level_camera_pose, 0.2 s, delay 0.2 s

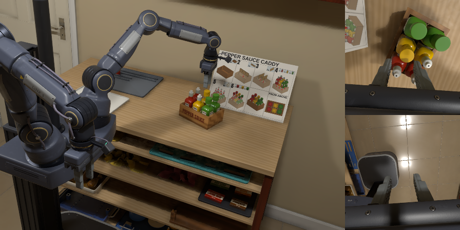R -204 721 834, 0 100 0, -38 0 -92, 40. L 228 778 1662, 0 100 0, -39 1 -92, 40. Base. Camera 962, 4 50 86, 100 -7 0
R449680458500600500462500408040 L557694665500600500461501408040 B500500500

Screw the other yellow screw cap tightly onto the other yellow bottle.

R449680459 L549695684500600500510500400040
